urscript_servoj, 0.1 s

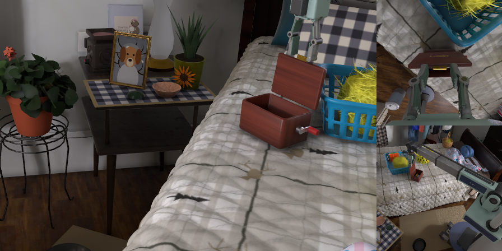R joints -2 88 210 210 0 -87 -21, 932 40 881, 2 1 -100, 39 -92 0, 44. Torso joints 645. Base. Camera 337 -1024 1208, 27 87 -41, 96 -27 8
servoj([-0.0436, 1.5403, 0.210, 0.210, 0.0047, -1.5210, -0.3584])
rq_move(138)
set_torso([0.645])
set_base([0.000, 0.000, 0.0000])

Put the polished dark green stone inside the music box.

servoj([-0.0474, 1.5576, 0.202, 0.202, 0.0049, -1.5374, -0.3589])
set_base([0.000, 0.000, 0.0001])
